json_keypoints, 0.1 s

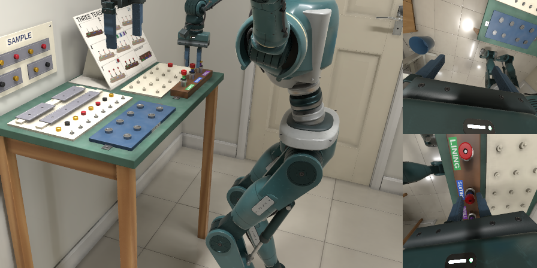R 394 -178 945, 0 0 -100, 99 12 0, 30. L 333 464 1205, 0 0 -100, 0 -100 0, 110. Base. Camera -126 1332 1466, 26 -85 -45, -95 -32 5
{"right": {"points": [393.4, -178.5, 1065.2, 369.0, -181.5, 945.1, 418.6, -175.3, 945.3]}, "left": {"points": [332.9, 464.3, 1325.0, 333.2, 399.3, 1205.0, 332.9, 529.3, 1205.0]}, "base": [0.0, 0.0, 0.000]}

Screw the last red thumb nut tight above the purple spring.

{"right": {"points": [394.2, -178.6, 1075.4, 372.9, -192.5, 955.4, 414.9, -165.2, 955.3]}, "left": {"points": [332.8, 464.4, 1325.1, 333.1, 399.4, 1205.1, 332.8, 529.4, 1205.1]}, "base": [0.0, -0.1, 0.000]}
